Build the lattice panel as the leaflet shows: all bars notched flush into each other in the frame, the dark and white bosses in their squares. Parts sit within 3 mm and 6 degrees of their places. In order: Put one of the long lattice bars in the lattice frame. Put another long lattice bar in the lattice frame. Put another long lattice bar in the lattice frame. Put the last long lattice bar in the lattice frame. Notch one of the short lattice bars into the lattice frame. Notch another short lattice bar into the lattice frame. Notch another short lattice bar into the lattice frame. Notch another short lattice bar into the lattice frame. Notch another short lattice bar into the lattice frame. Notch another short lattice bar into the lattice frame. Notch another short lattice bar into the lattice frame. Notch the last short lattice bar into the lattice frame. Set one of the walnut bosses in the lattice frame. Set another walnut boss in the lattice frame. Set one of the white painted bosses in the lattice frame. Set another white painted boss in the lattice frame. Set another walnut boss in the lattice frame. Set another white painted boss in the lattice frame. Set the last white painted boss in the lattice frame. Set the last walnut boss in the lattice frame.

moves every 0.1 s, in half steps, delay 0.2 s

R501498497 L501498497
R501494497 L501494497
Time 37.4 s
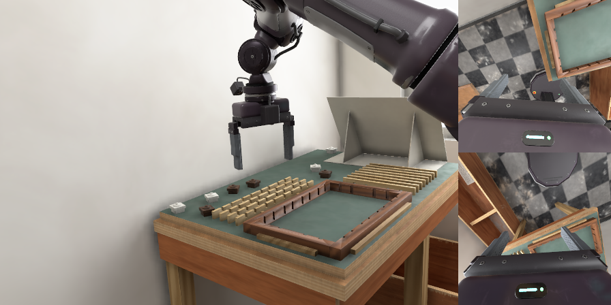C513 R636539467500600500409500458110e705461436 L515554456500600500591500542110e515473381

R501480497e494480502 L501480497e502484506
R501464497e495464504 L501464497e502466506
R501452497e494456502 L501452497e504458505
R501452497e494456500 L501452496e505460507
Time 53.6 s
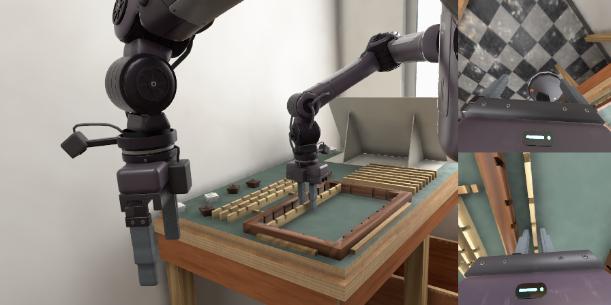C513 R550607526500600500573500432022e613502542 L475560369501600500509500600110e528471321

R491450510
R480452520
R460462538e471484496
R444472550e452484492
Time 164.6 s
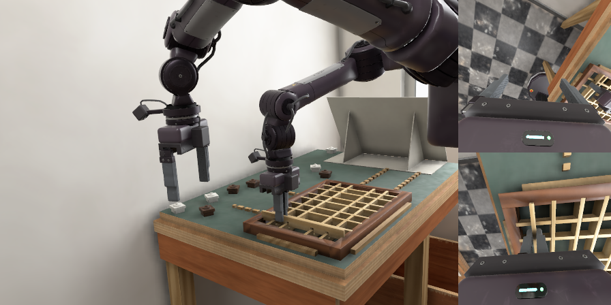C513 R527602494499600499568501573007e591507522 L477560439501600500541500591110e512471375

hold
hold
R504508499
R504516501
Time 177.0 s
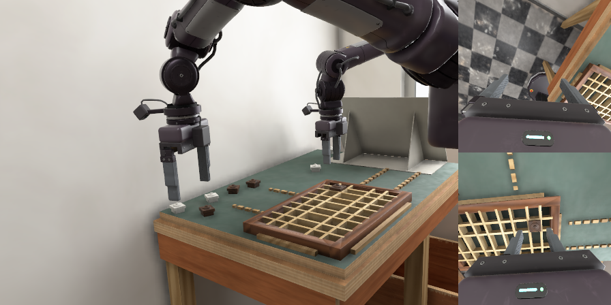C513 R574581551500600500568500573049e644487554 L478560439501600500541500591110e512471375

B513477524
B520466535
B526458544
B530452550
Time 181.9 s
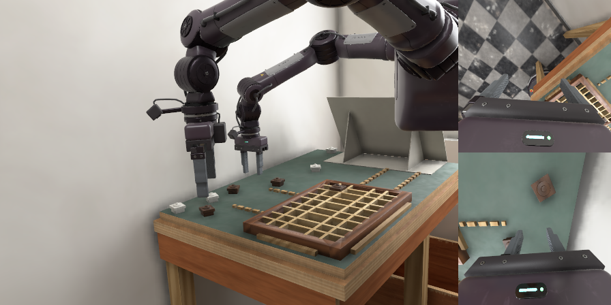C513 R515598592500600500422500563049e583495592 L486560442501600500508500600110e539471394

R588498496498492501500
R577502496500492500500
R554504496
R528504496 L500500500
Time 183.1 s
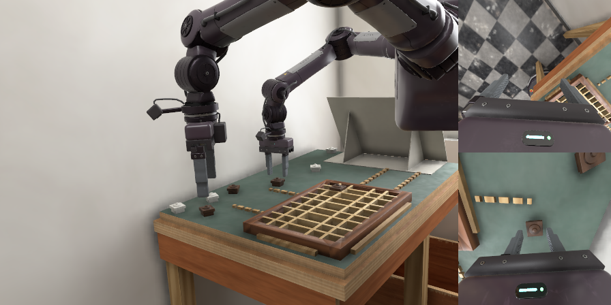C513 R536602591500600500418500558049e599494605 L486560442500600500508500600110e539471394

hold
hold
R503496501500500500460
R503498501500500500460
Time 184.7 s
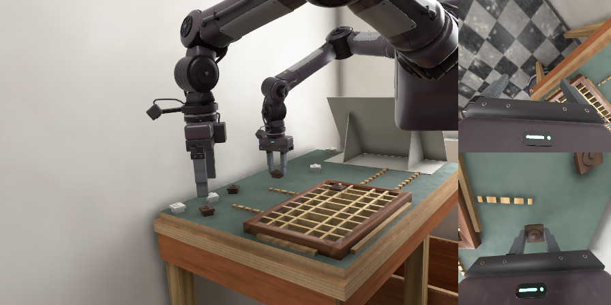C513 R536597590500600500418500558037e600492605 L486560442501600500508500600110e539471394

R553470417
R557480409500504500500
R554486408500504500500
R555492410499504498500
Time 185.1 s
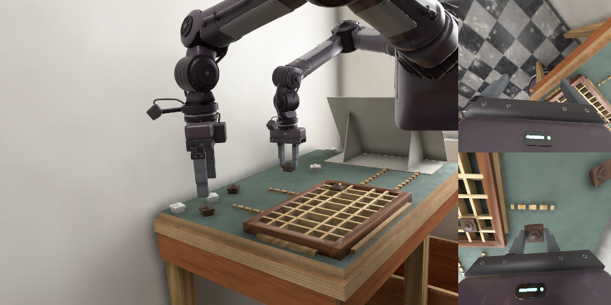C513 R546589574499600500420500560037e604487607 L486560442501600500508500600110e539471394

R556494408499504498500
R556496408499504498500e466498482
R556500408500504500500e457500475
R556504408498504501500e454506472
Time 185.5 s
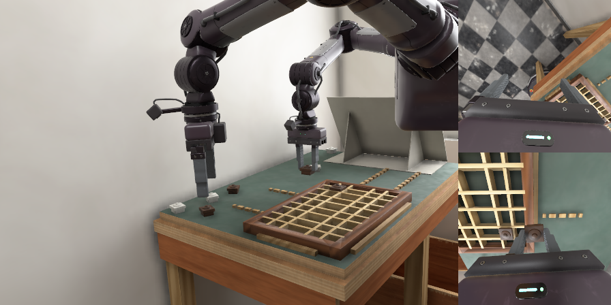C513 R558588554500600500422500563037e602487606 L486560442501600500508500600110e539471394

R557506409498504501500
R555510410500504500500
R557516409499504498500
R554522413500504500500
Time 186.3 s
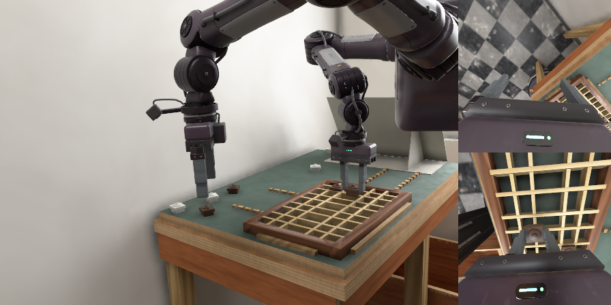C513 R581595515500600500426500567037e576495584 L485560442501600500508500600110e539471394

hold
hold
hold
hold
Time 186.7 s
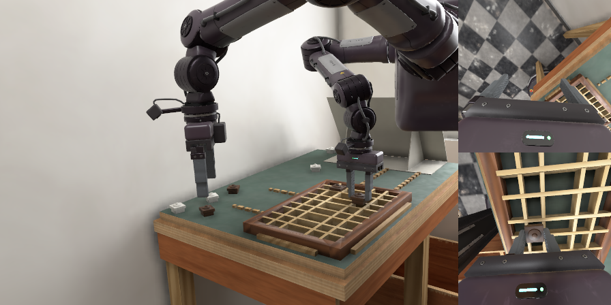C513 R583598512500600500426500568037e572500579 L486560442501600500508500600110e539471394

hold
R501500502
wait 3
R500502500
R498508501
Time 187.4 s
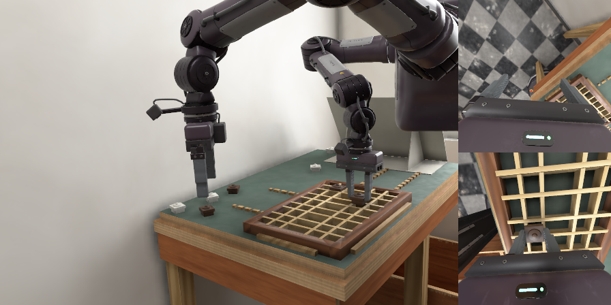C513 R582598512500600500426500567037e573500579 L486560442501600500508500600110e539471394

R501512502
R503512501
R503514501
R503516501
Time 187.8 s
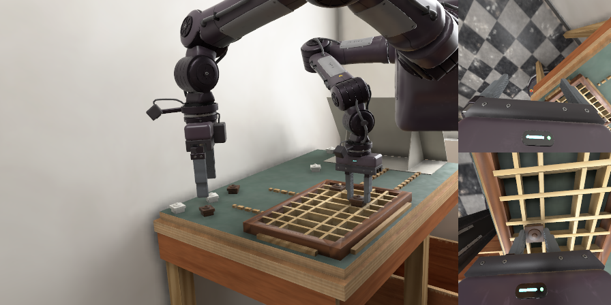C513 R582600512500600500426500567037e572501579 L486560442501600500508500600110e539471394

R502510499
hold
R503502501
hold
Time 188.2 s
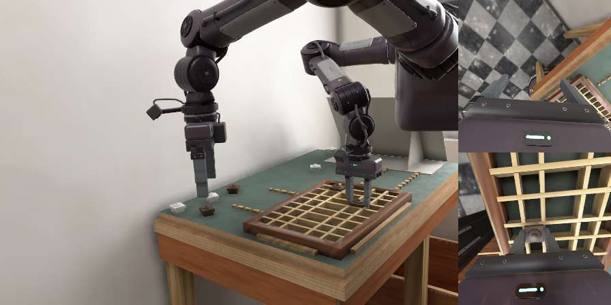C513 R582603512500600500426500567037e572503578 L486560442501600500508500600110e539471394

R503502501500502500512
hold
R503502501500500500500
hold
R501498502
R503478501
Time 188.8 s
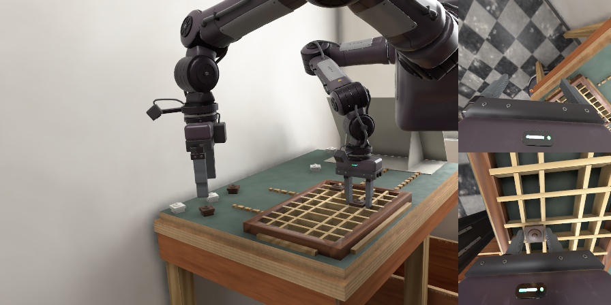C513 R582603512500600500426500568049e572503578 L486560442501600500508500600110e539471394

R502458506500502500500e503468508
R501456527500508500500e519464529
R501464555500516500500e543466559
R500474583500520500500
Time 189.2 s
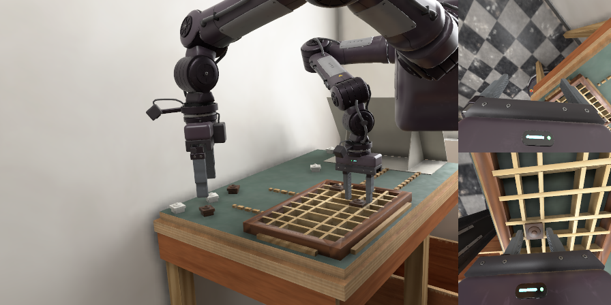C513 R582598513500600500427500568049e573499579 L485560442501600500508500600110e539471394

R498482601500524500500
R497486605500526500500
R499490603500526500500
R499492603500524500500
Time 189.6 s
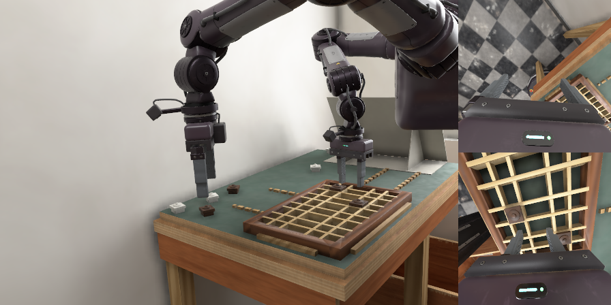C513 R581592530500600500438500578049e587493596 L486560442501600500508500600110e539471394

R497494603500524500500
R497496605502526499500
R497498605502526499500
R497500605500526500500
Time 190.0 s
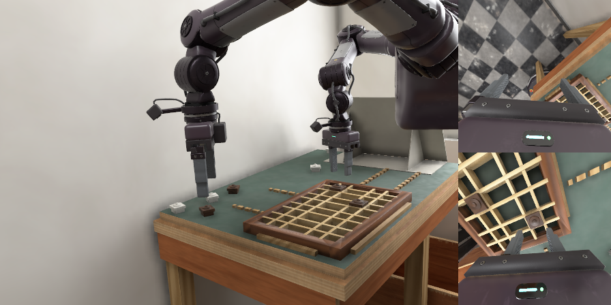C513 R580590552500600499454501589049e613491611 L486560442501600500508500600110e539471394

R496500606501526502500
R497500605502526499500
R497500603502524499500
R495502604503524501500e535502498
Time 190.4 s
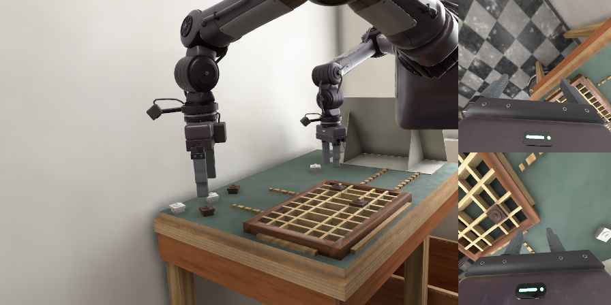C513 R579590576500600499473501596049e635494615 L486560442501600500508500600110e539471394

R497506603502526499500
R497506603500526500500
R496508601500524500500
R497514599503524501500
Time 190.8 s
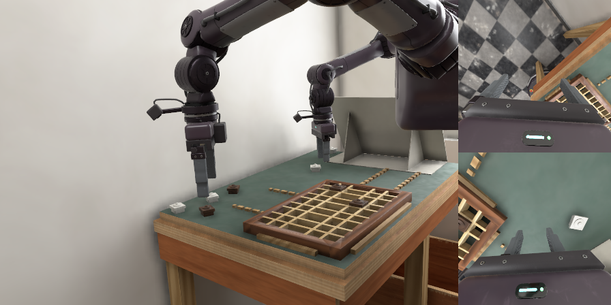C513 R578591599500600500492500600049e644495615 L486560442501600500508500600110e539471394

R497518592503524501500
R497520569502518499500
R498520543502512499500
R500512519
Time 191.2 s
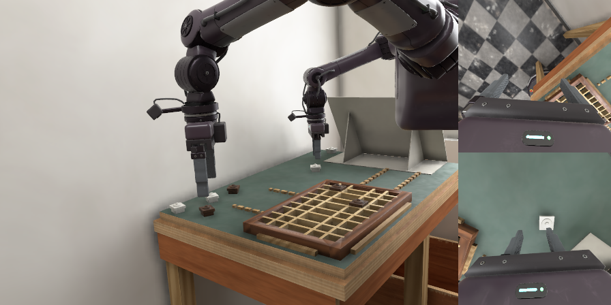C513 R577595621500600499511501599049e645497615 L486560442500600500508500600110e539471394

R501504504501502502500
R501498497
hold
hold
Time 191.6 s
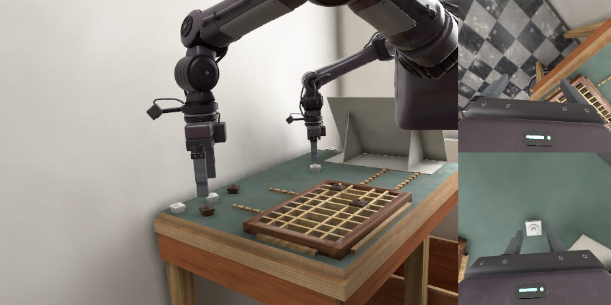C513 R576598628500600500516500599049e643497615 L486560442501600500508500600110e539471394

hold
R501498497
R501498496
hold
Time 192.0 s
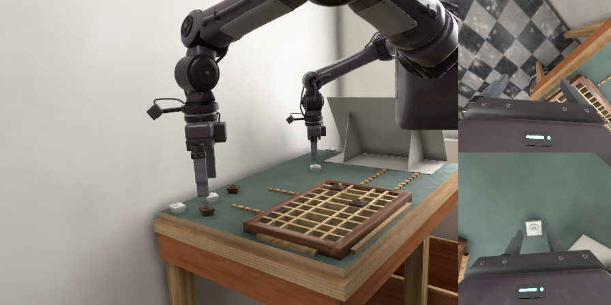C513 R576598627500600500516500599049e643497615 L486560442501600500508500600110e539471394

hold
hold
R505518496
R507536495
R506540498
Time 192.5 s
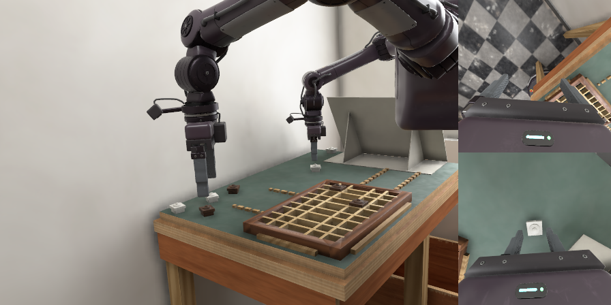C513 R576598627500600500516500599049e643497615 L486560442500600500508500600110e539471394

R502532499e484518502
R501516497e492516503
R501504497500500500500
hold
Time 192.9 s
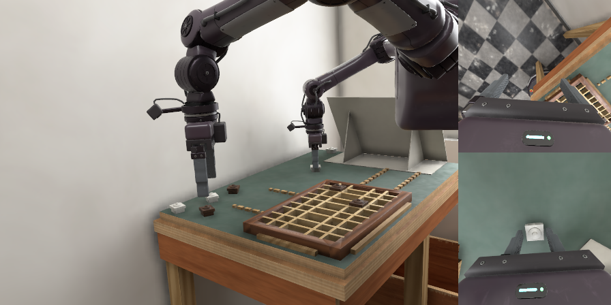C513 R577606627500600500516500599049e641500616 L486560442500600500508500600110e539471394

R502498499500500500460
R502498499500500500460
R502498499500500500460
R501498497500500500460
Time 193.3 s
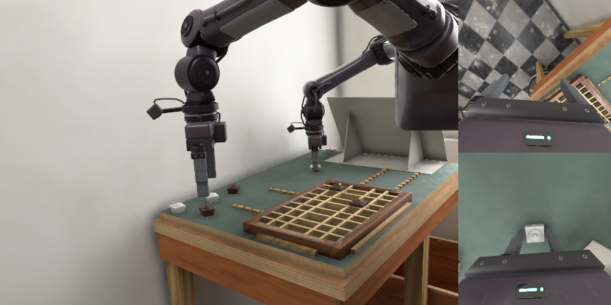C513 R577606627500600500516500599049e641500616 L486560442500600500508500600110e539471394

R501498497500500500490
R502498499500500500490
R502496499500500500490
R502488499
R501476497
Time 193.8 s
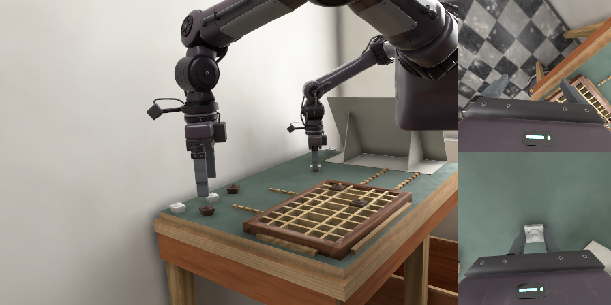C513 R577606627500600500516500599037e640500616 L486560442501600500508500600110e539471394

R503462497
R501452496
R498448477500506500500
R494452453500510500500
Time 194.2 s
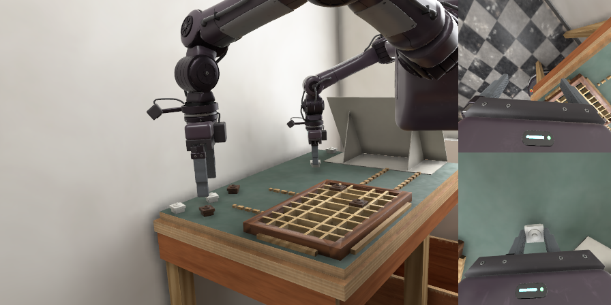C513 R577600627500600500516500599037e642500616 L486560442501600500508500600110e539471394

R489462428502514499500
R486470409500516500500
R486478401500516500500
R487486398499516498500e463488503
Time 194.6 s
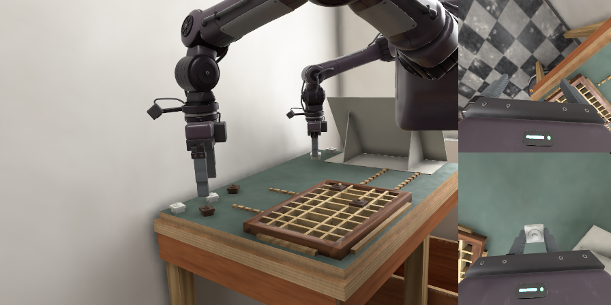C513 R575591615500600500525500597037e645498615 L486560442500600500508500600110e539471394

R485490399498516501500
R485492399498516501500
R485494399500518500500
R485496399500518500500
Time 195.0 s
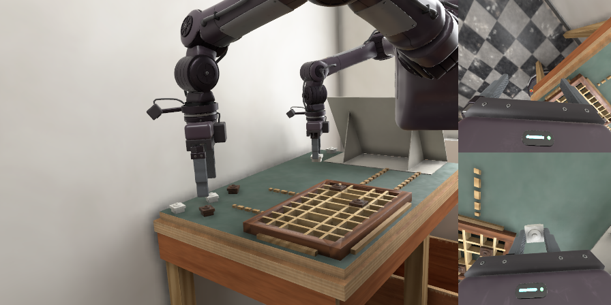C513 R571588593500600500536500593037e639496616 L486560442501600500508500600110e539471394

R485500399498516501500e421494488
R485502399498516501500e410482479
R486504401500518500500e406480474
R488506402500518500500e405494466
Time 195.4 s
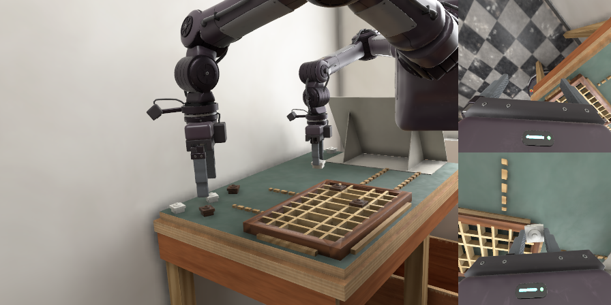C513 R568588570500600500548500588037e624496614 L486560442501600500508500600110e539471394

R486510401500518500500e405504462
R486514403498516501500e409512454
R488522407498516501500e416520449
R489530415500516500500e420526444
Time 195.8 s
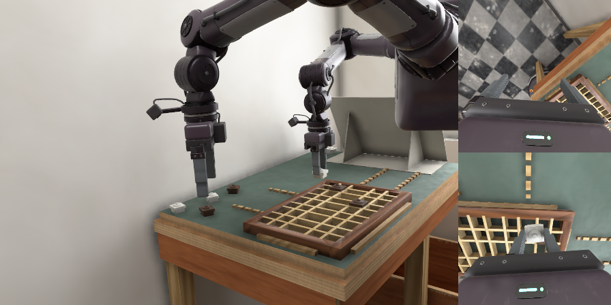C513 R564590548500600501559499581037e602493607 L486560442500600500508500600110e539471394

R491532439500512500500
R497530467498508501500
R502518489
hold
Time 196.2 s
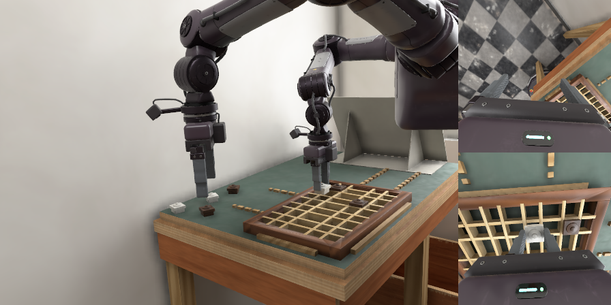C513 R561596532501600500567499574037e586498595 L485560442501600500508500600110e539471394

hold
hold
R500500500
hold
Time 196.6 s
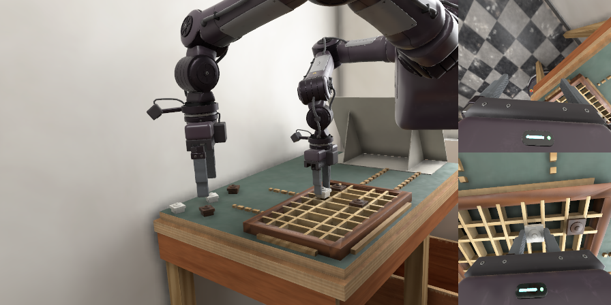C513 R562598531500600500568500574037e585500595 L486560442500600500508500600110e539471394

R503502501
R503504503
R503508503
R503512501
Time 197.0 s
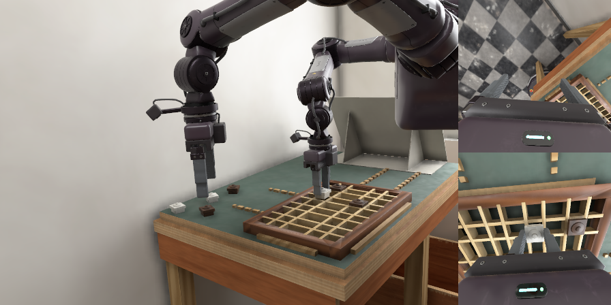C513 R561599531501600500568500574037e585501594 L486560442501600500508500600110e539471394

R502514499
R502516499
R502514499
hold
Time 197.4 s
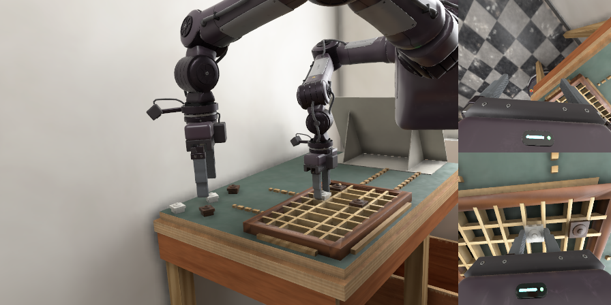C513 R561601531501600500568500574037e585502594 L486560442501600500508500600110e539471394

hold
R502502499501502502512
hold
R502502499500500500500
hold
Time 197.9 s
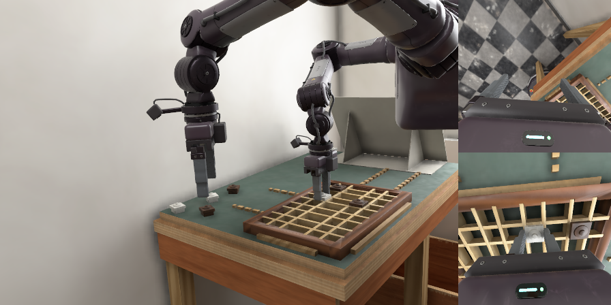C513 R561602531500600500568500573037e584503594 L486560442501600500508500600110e539471394

R503502501
hold
R503488501
R503468501
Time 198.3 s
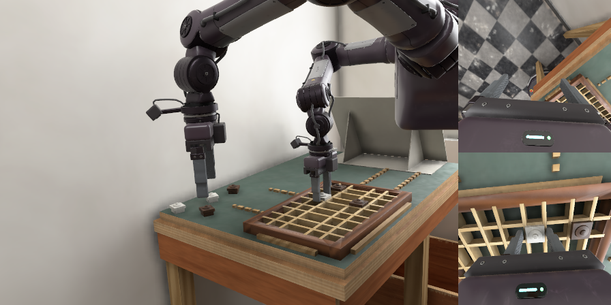C513 R561603531501600500568499573049e584503594 L485560442501600500508500600110e539471394

R498458518501504502500
R493464545504514505500
R487474575507522508500
R483482595510526509500
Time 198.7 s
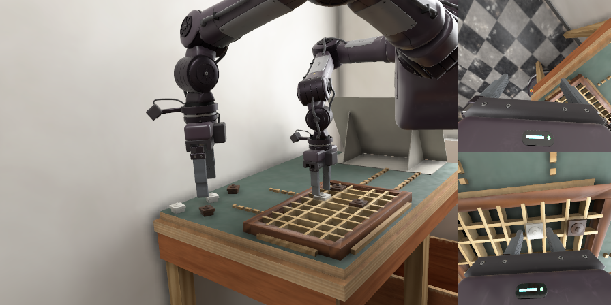C513 R561597532500600500569500572049e586500595 L486560442501600500508500600110e539471394

R485486605512528509500e550480533
R487488607511528507500
R489488606511528507500
R492490607513528506500
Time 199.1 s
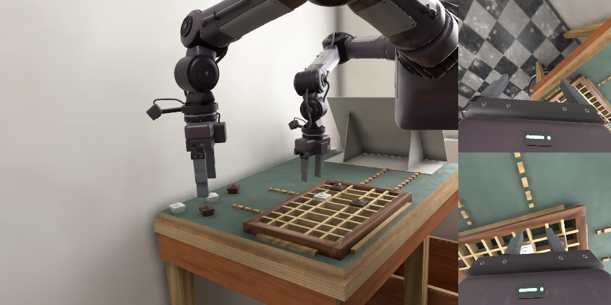C513 R557593552494600508581500558049e597496604 L486560442501600500508500600110e539471394

R492492609515528505500
R494494608515528505500e535494515
R498494607513528506500e532494512
R503494607514528503500e527496509
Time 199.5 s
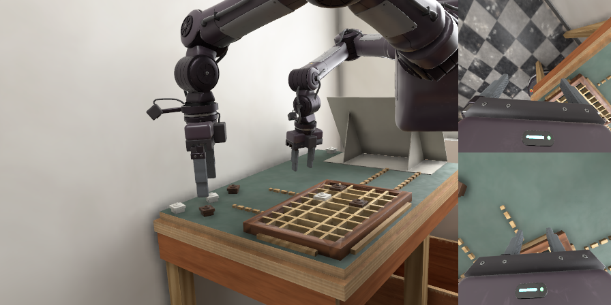C513 R554591576493598518592499539049e608494610 L486560442501600500508500600110e539472394

R504494607514528503500e522502507
R506494606514528503500e517500505
R511494607516528503500
R515494607515528501500
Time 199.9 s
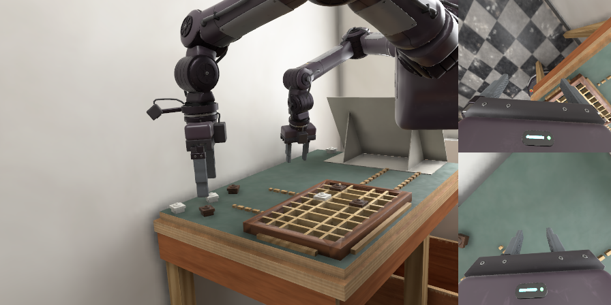C513 R554590600495595529598499518049e616493612 L486560442501600500508500600110e539471394

R519496606515528499500
R521498605515528499500
R525498604515528499500
R530498602515528499500e493502498
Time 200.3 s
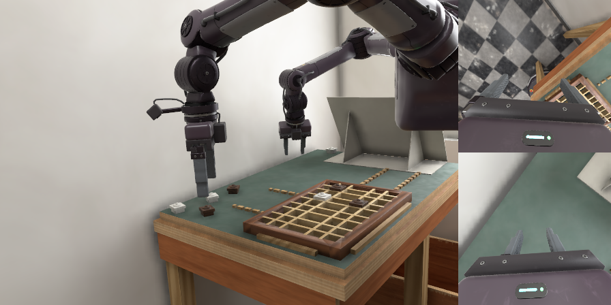C513 R557589624502592540600499496049e619494613 L486560442500600500508500600110e539471394

R536498600515528499500e490498497
R540498598514528497500
R545500596513526495500
R550502592515526495500
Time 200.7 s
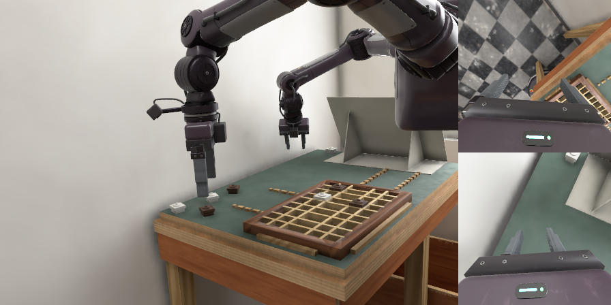C513 R563589647513587548597500474049e619495613 L486560442500600500508500600110e539471394

R557504588515528495500
R564506583512528493500
R573508578512528493500
R578512570512528493500
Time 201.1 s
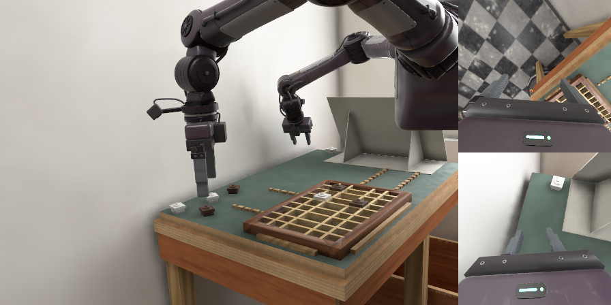C513 R574590668527581552589499454049e616498613 L486560442500600500508500600110e539471394

R583518559512528491500
R585524548512526491500
R573528531510522492500
R552532515506518494500
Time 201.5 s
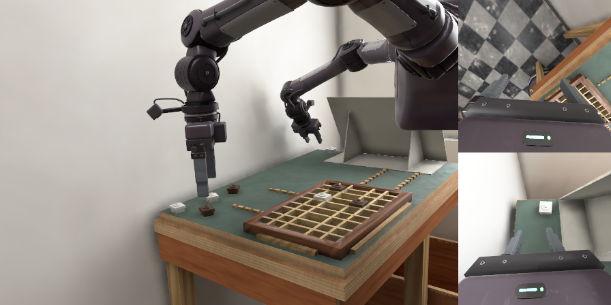C513 R590593685543574551577499436049e612505611 L486560442500600500508500600110e539471394

R529524502503510497500
R509510497502504499500
hold
R502496495
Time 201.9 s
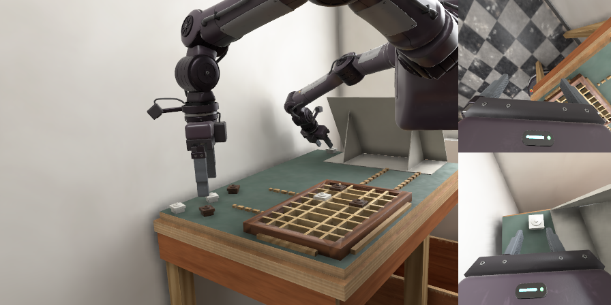C513 R602600690553570548567499426049e607515608 L486560442500600500508500600110e539471394

hold
hold
R517506507
R531512516
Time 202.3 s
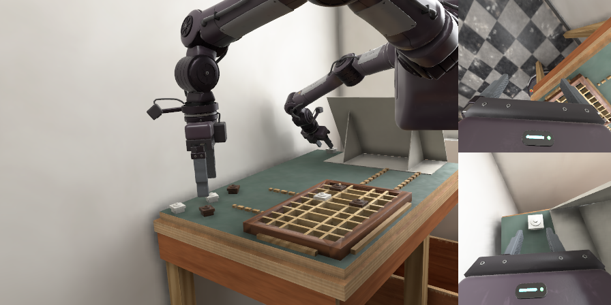C513 R602600690554569548567500426049e607515608 L486560442500600500508500600110e539471394

R535514521
R531512521
R526508514
R518502508
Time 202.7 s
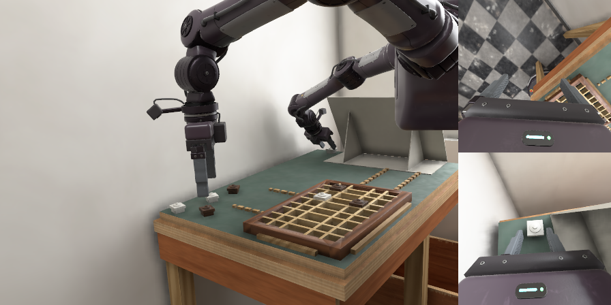C513 R607603693554570548567500426049e607519607 L486560442500600500508500600110e539471394

R511498500
hold
R504496494
R505496496500500500460
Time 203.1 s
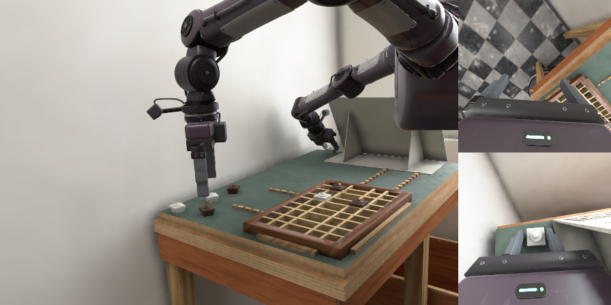C513 R611605697554570548567500426049e605525604 L486560442500600500508500600110e539471394

R504496494500500500460e500502500
R502496493500500500460e505498502
R502496495502500499460
R506496494502500499490
